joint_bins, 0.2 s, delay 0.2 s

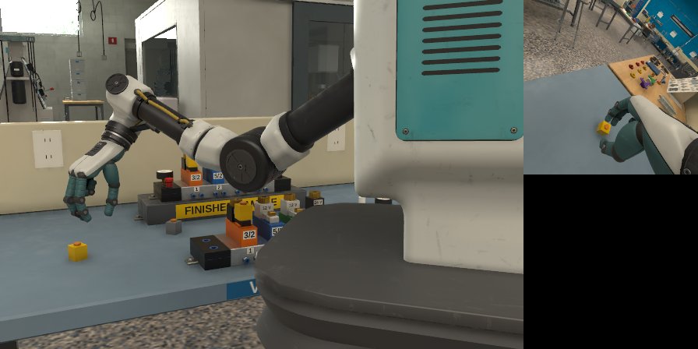R joints 52 15 66 46 -101 -59, 611 -260 92, 0 0 -100, 44 90 0, 32, tips 15 23 124, 24 70 125, 7 71 126, -10 40 66, -21 39 60. Torso joints 354. Base. Camera 24 493 323, 31 -93 -17, -95 -31 0

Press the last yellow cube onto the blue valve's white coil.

127 129 129 129 128 128 84 128 128 128 128 128 128 128 128 128 128 128 128 128 128 128 128 132 128 129
